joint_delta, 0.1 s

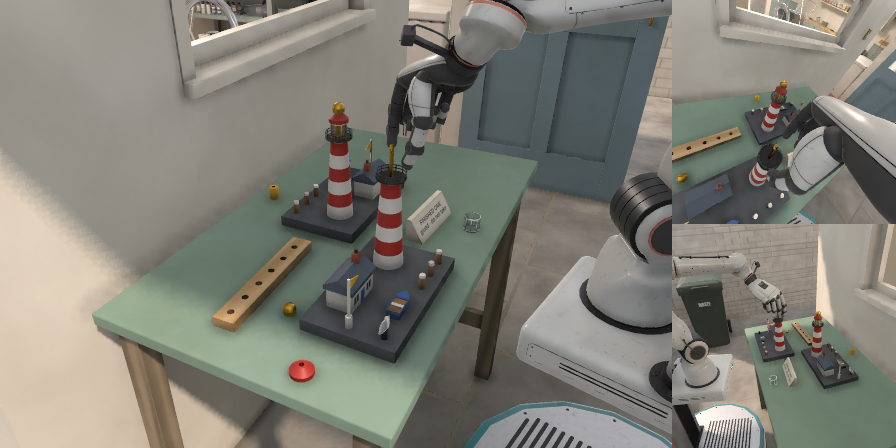R joints -37 -25 123 -57 73 71, 455 169 269, 15 20 -97, 80 -61 0, 44, tips 21 21 176, 21 112 178, 9 62 105, -14 58 92, -31 56 83. Torso joints 410. Base. Camera -68 939 666, 57 -64 -51, -76 -65 -2

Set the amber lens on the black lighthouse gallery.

R503495496502500496494t500506500i500495500m500500500r500500502l501500501
